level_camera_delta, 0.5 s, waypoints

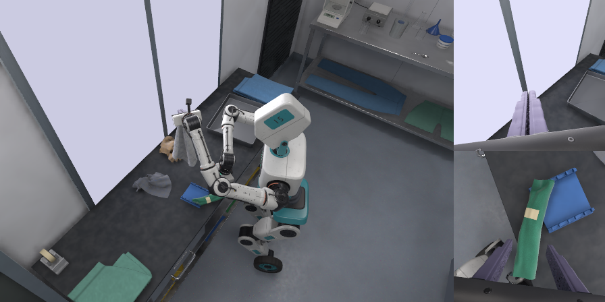R 45 1561 969, -14 99 -8, -49 0 87, 69. L -169 1133 1148, -30 53 79, 93 -1 36, 3. Base. Camera 1639, 4 78 62, 100 -6 0

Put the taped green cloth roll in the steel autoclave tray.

R499500503500501500500 L501500504500501500497 B500500500
